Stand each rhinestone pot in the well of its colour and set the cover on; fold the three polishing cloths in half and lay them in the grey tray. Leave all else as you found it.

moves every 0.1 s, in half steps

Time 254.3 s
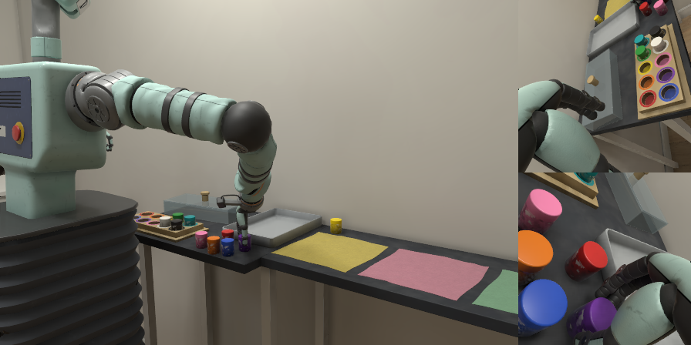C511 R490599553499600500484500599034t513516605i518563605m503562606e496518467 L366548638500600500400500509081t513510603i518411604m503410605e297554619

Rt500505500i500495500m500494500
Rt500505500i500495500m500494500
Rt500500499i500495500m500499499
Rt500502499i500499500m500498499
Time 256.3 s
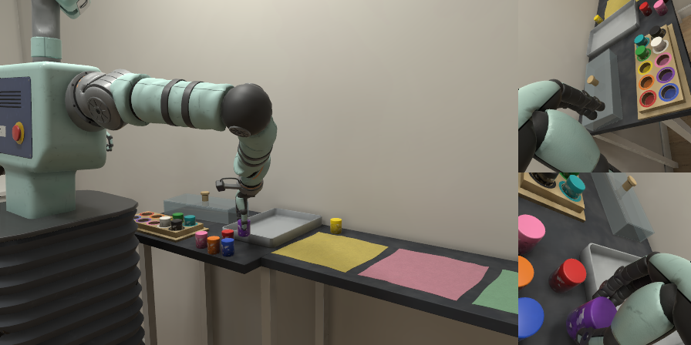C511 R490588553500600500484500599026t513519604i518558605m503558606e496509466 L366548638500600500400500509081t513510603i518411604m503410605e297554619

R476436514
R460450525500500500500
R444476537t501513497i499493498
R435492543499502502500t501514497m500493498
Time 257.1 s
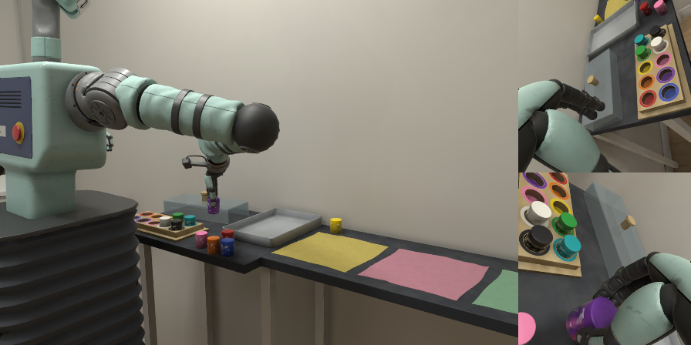C511 R467577569501600500484500599026t513519604i518558605m503558606e500521479 L366548638500600500400500509081t513510603i518411604m503410605e297554619

R434498542502502501500t500511498i500495499m501495498
R434496542
R434496542
R434496542500500500500
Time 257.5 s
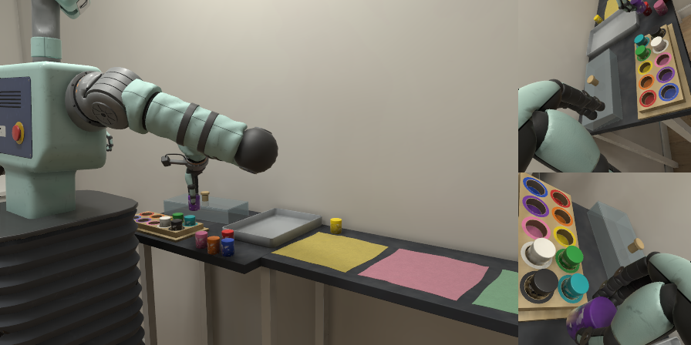C511 R455577577500600500485500599026t513519605i518558605m504558605e499534495 L366548638500600500400500509081t513510603i518411604m503410605e297554619

R434496542t500512497i499494498
R434498542500502500500t500511498i499495499m500495499
R434498542
R434496542t500512498i500494499m500494499
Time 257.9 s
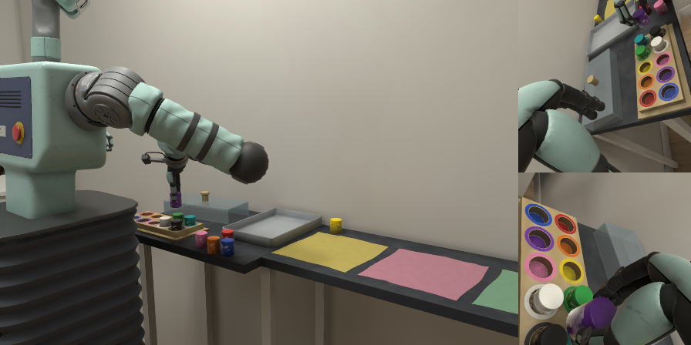C511 R438577588500600500486501599027t513519605i517558605m503559606e494542514 L366548638500600500400500509081t513510603i518411604m503410605e296554619

R434496542t500513497i500492498m500493498
R435498540t501515497i500491498
R436496541502502501500t501515496
R435496540
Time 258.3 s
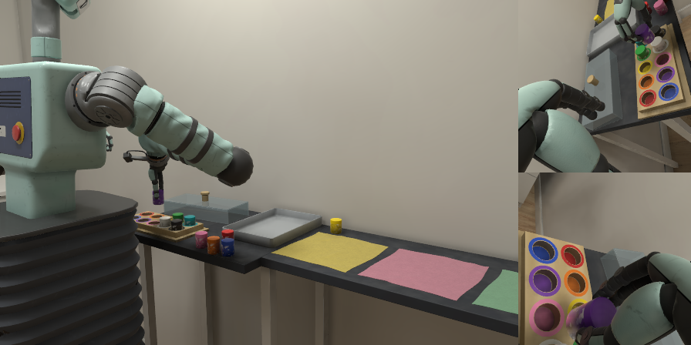C511 R425577597500600499487501599026t513519605i518558605m503558606e485547531 L366548638500600500400500509081t513510603i518411604m503410605e296554619

R435498540i499492498
R444512537
R460530525
R477542512
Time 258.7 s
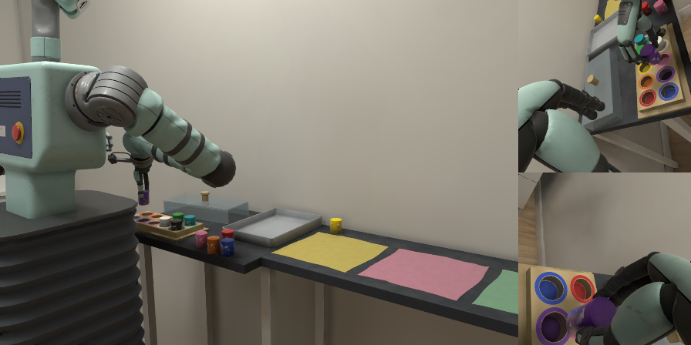C511 R411581607500600499487501599026t513520605i518558605m503558606e475550542 L366548639500600500400500509081t513510603i518411604m503410605e296554619

R492542502502502501500
R499536497
R502526497t500512497i500493498m501494498
R502518497t500510498i500494499
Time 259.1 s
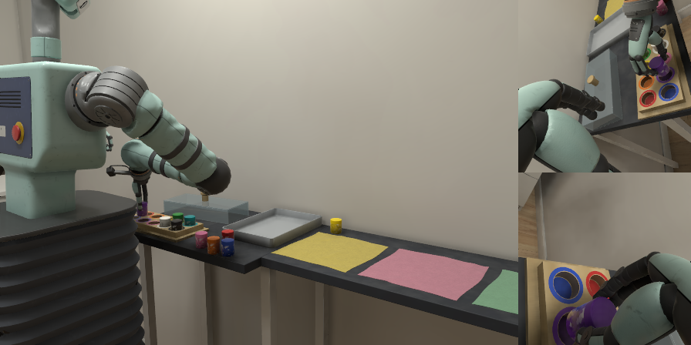C511 R410589607500600500488500599026t513519605i518558605m503558606e472554539 L366548638500600500400500509081t513510603i518411604m503410605e296554619

Rm501495498
hold
hold
hold
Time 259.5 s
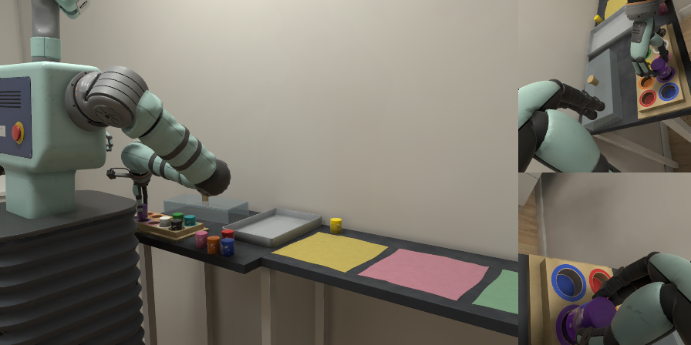C511 R410591607500600500488500599026t513519605i518558605m504558606e472555539 L366548638500600500400500509081t513510603i518411604m503410605e296554619

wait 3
R502498497
R503502499
R503506499
R501508498
